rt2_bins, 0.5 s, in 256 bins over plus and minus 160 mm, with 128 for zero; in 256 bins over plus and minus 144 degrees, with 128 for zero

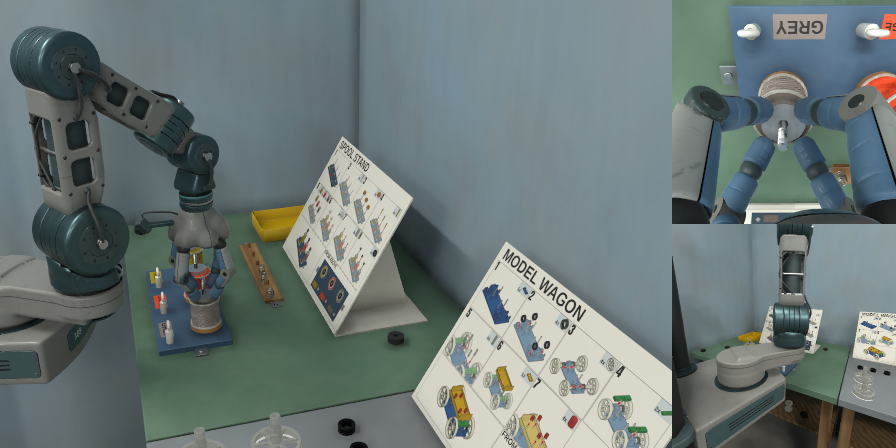R 375 107 902, 0 0 -100, 50 87 0, 32, tips 0 -25 157, 25 0 157, 0 26 157, -26 0 158. Base. Camera 579 -1131 1544, 3 92 -39, 100 -4 0

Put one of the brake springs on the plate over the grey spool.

0 137 138 172 128 128 124 204 128 128 128 128 128 128 128 128 128 128 128 128 128 128 128
